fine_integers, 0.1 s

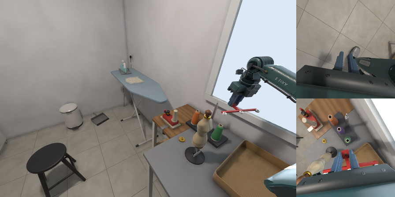R 451 -604 1120, 18 -4 -98, -21 -98 0, 21. L 61 353 487, 22 -1 -98, 49 -86 12, 15. Base. Camera 114 -29 1449, 81 -28 -51, -33 -95 0
45078,-60363,112033,30925,-3306,2805,2090,6085,35308,48680,29509,7981,3172,1505,0,0,0

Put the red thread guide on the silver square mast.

45056,-60374,112054,30920,-3315,2815,1506,6060,35314,48672,29512,7979,3161,1505,4915,217,568
